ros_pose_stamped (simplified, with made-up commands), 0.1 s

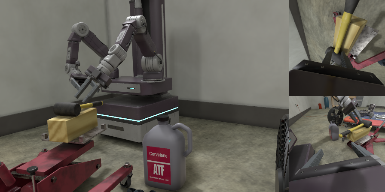R 373 -35 359, 23 88 -41, 97 -16 20, 110. L 627 229 369, 66 -26 -71, -24 82 -53, 32. Camera 1341 1178 560, -76 -63 -17, -63 77 -5
right_pose: {position: {x: 0.3726, y: -0.0347, z: 0.3593}, orientation: {x: -0.604, y: -0.585, z: -0.461, w: 0.284}}
right_gripper: {position: 0.1100}
left_pose: {position: {x: 0.6268, y: 0.2286, z: 0.3687}, orientation: {x: -0.209, y: 0.900, z: -0.219, w: 0.314}}
left_gripper: {position: 0.0324}

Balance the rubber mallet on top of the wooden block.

right_pose: {position: {x: 0.3725, y: -0.0348, z: 0.3594}, orientation: {x: -0.604, y: -0.585, z: -0.462, w: 0.283}}
left_pose: {position: {x: 0.5967, y: 0.2361, z: 0.3994}, orientation: {x: -0.209, y: 0.900, z: -0.219, w: 0.313}}
left_gripper: {position: 0.0724}
